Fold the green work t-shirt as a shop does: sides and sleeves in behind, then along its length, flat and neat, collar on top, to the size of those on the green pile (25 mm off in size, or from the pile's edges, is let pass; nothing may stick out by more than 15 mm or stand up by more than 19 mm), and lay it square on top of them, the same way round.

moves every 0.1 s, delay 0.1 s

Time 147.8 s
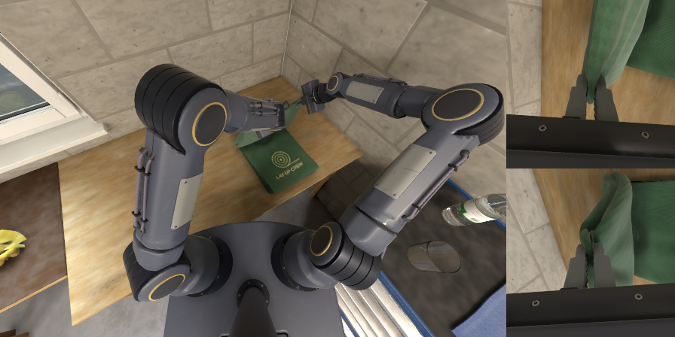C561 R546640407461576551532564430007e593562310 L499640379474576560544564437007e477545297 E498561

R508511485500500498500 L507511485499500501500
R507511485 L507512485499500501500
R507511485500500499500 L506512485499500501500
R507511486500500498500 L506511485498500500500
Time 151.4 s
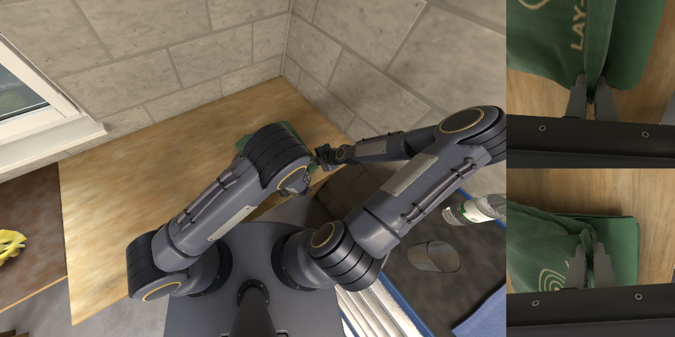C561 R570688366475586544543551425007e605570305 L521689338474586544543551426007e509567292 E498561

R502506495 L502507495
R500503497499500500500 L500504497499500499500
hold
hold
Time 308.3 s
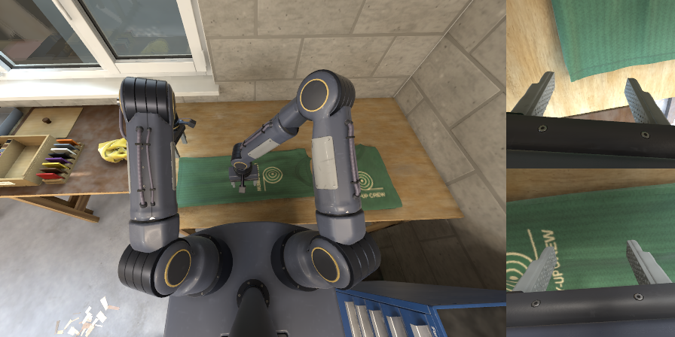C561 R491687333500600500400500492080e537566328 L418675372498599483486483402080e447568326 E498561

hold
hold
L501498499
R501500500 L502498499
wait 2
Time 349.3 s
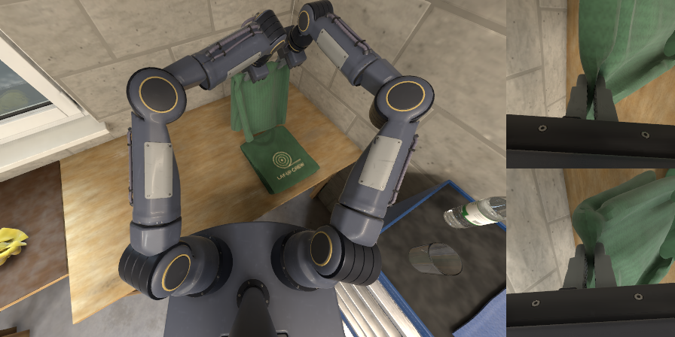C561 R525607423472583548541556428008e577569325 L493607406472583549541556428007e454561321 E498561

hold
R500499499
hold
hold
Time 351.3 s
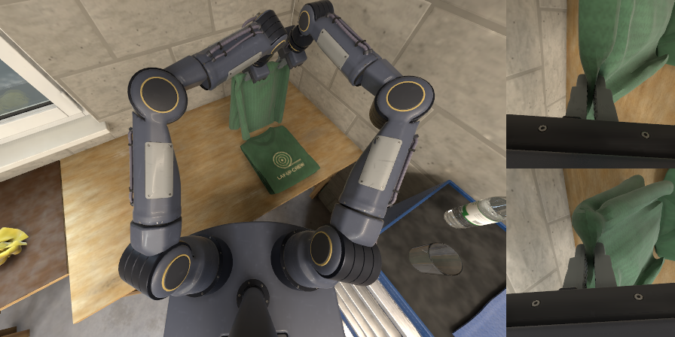C561 R525607423472583548541556428008e576569325 L494607406472583549541556428007e454561321 E498561

hold
hold
hold
hold
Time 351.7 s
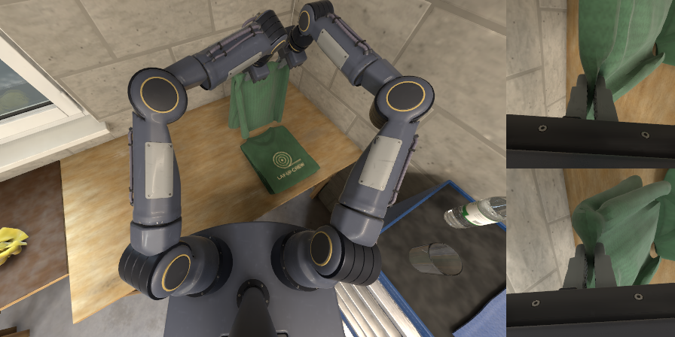C561 R525607423472583548541556428008e576569325 L494607406472583549541556428007e454561321 E498561

hold
hold
hold
hold
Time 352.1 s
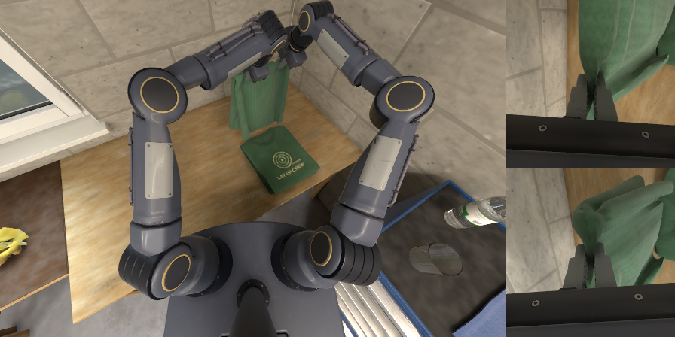C561 R525607423472583548541556428008e576569325 L494607406472583549541556428007e454561321 E498561

hold
hold
hold
hold
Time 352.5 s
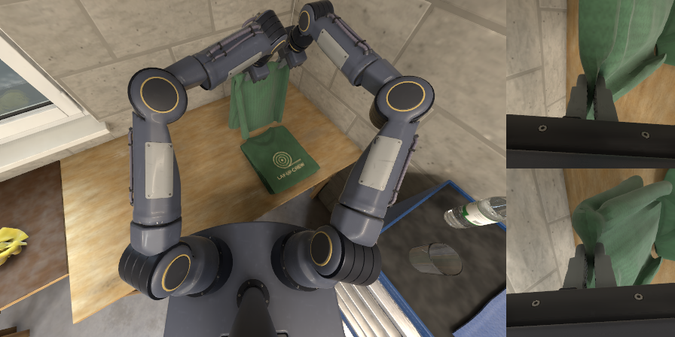C561 R525607423472583548541556428008e576569325 L494607406472583549541556428007e454561321 E498561

hold
R496500503500499502500 L499500505502502499500
R492501507500497505500 L498501511504503497500
R490502510499496506500 L497503514505504496500
R489503511499496507500 L497503516506505496500
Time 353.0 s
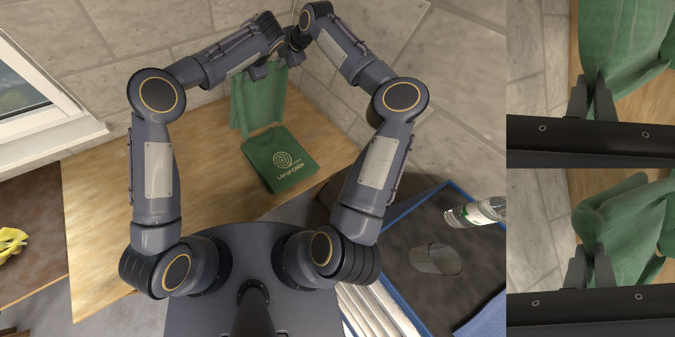C561 R524607425470582548540557428008e575571327 L494608408474582551541557428007e453562322 E498561

R488504511500495508500 L497504516506505496500
R489506511500495508500 L498505516506505495500
R490507509499495507500 L500506514506506495500
R490507507499495507500 L500507513506505496500
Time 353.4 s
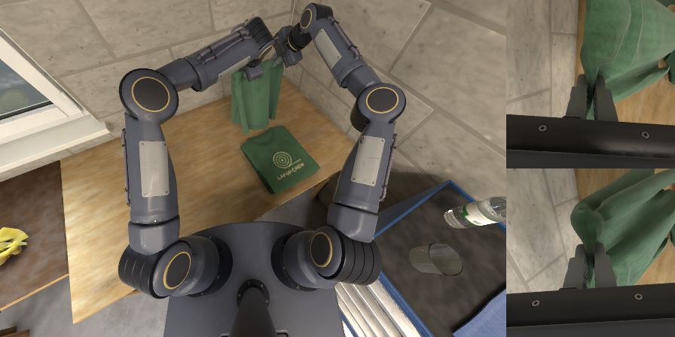C561 R519610431456578544539560430008e571579332 L493610416485579560540560431007e449563323 E498561

R491509506499495507500 L499509511505505496500
R493511505499496506500 L500511509505505496500
R493511503500496505500 L501511508504504496500
R494510501500496505500 L501510506504504496500
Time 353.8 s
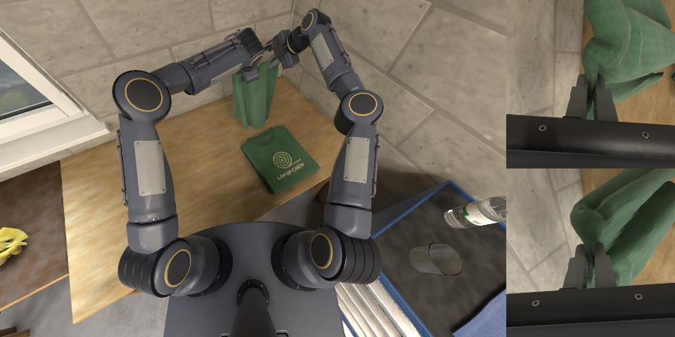C561 R516615434445575538538563432008e565586336 L493615422494574567538563433007e444565324 E498561

R497510501499497504500 L501510504503503497500
R497509500499498503500 L501508502502503498500
L501505500
hold
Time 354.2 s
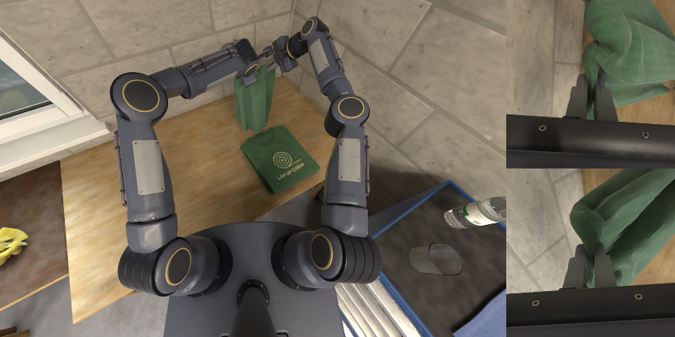C561 R514619436439571535537564433008e561591338 L494619424501572570538564433007e442566325 E498561

R500499497
hold
hold
hold
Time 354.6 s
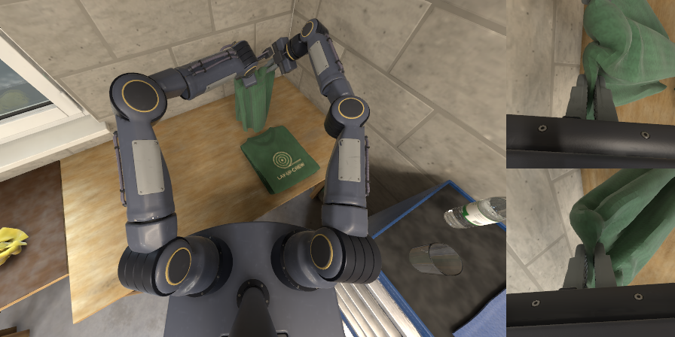C561 R514620435439571535537564433008e562592339 L494620424502572570537564433007e441567325 E498561

hold
R500498497
hold
hold
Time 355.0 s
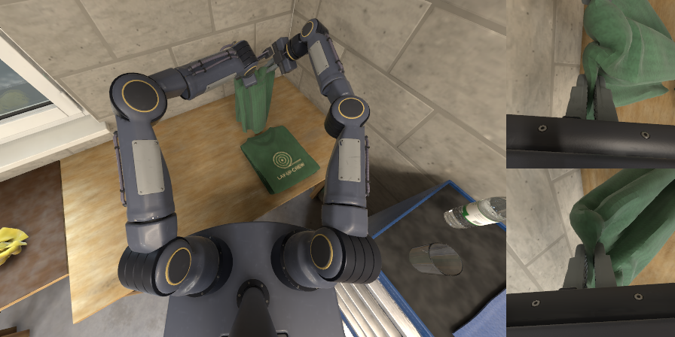C561 R514620435439571535537564433008e562592338 L494620424502572570538564433007e441567325 E498561

hold
hold
hold
hold
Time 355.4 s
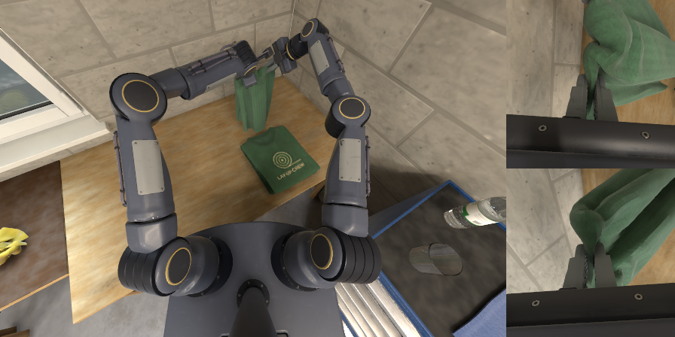C561 R514620435439571535537564433008e562591338 L494620424502572570538564433007e441567325 E498561

hold
hold
hold
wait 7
R501504495501500501500 L501504497502500500500
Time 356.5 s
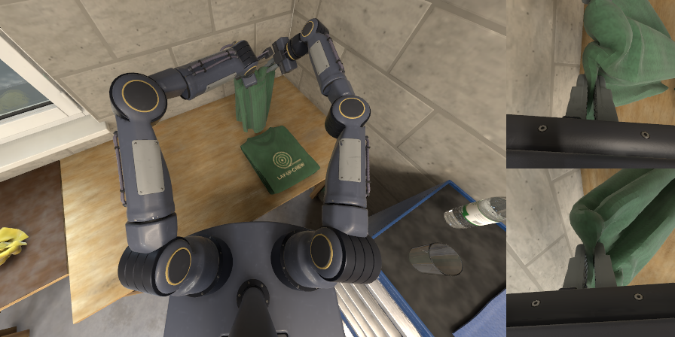C561 R514620435439571535537564433008e562591338 L494620424502572570538564433007e441567325 E498561

R503510492502500501500 L502510494502500501500e499503502
R506513490502500501500 L505513490502500501500
R505512488502500501500 L506513488502500501500
R506511485 L507511486
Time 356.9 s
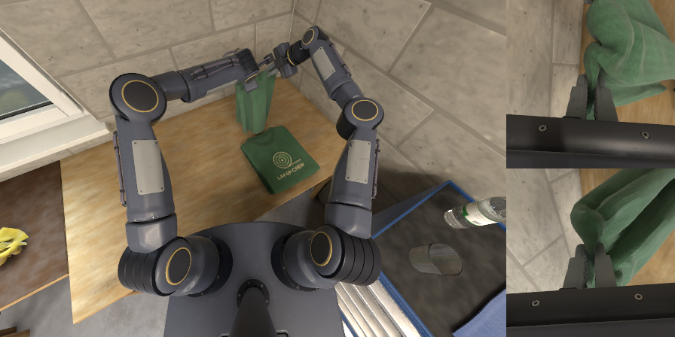C561 R515623434439570536537566434008e571592336 L495623423501570571537566434007e441567325 E498561

R508510483 L508510484
R511508480 L510508480
R512508477e529502486 L512508477
R513508474 L513508475
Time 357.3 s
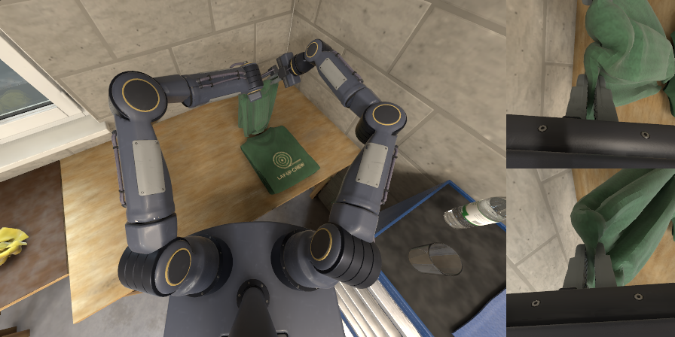C561 R519629426438570537537567435008e584592332 L499629416501569572537567435007e442564323 E498561

R513509474 L513509474
R514510473 L514511474
R514512473 L514512474e507500500
R514513473 L514514473
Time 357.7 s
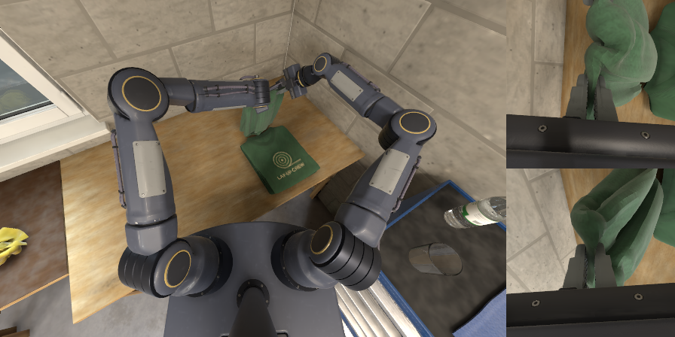C561 R525633416438569537536567435008e597590324 L505633405500569572537567435007e445561322 E498561

R513514473499500500500 L514514473
R514515473 L514515473499500499500
R515517472499500500500 L514517472
R514517473499500499500 L514518473499500500500
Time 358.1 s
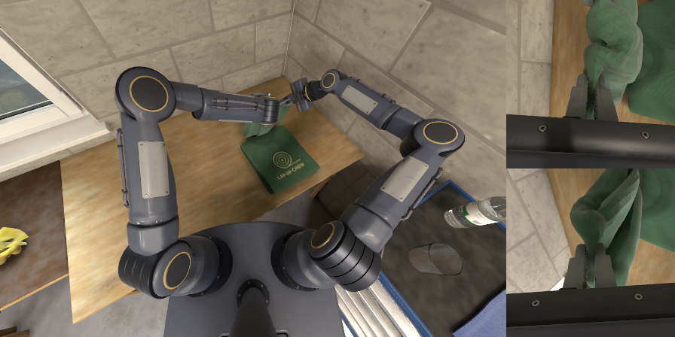C561 R530639406438570537536566435008e607590315 L511639395501569572537567435007e449561321 E498561

R513519473 L514520473498500500500
R513521475498500499500 L512521474498499499500
R514523475498500498500 L512523474498499499500
R514523476498500498500 L512523475497499500500e514512507
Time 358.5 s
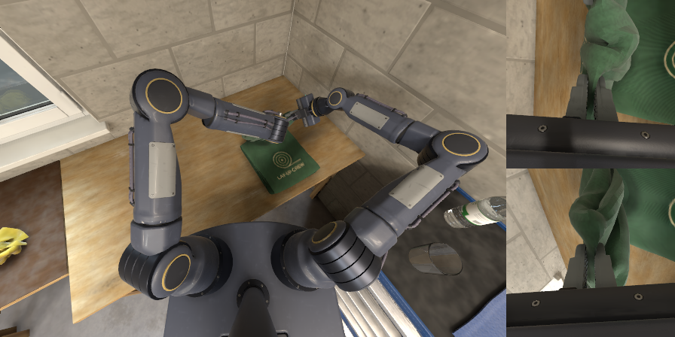C561 R538648393439571535537565433008e614590307 L518649382501571570538565434007e455563322 E498561

R514523476499501497500 L512523475497499500500
R514523477499502497500 L510523475497499501500
R514523477499502496500e508501487 L510524475497498501500
R515524478500503495500 L509524475496497502500
